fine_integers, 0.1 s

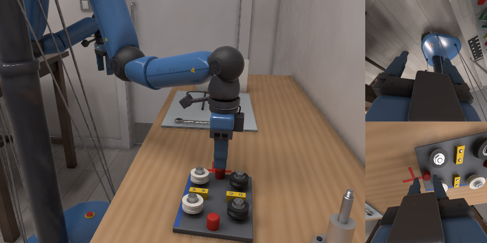R 182 -656 62, 0 0 -100, -72 -69 0, 35. L 276 250 87, 0 0 -100, 0 -100 0, 94. Base. Camera -268 -1132 427, 54 75 -38, 81 -58 0
18172,-65607,6233,28864,-12363,-32,3511,27642,24970,8710,-31411,-1,6,9400,0,0,0

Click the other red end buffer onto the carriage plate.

18470,-61771,8002,28865,-12363,-34,7510,27636,24987,8704,-31416,-1,3,9400,-15,-13,-2
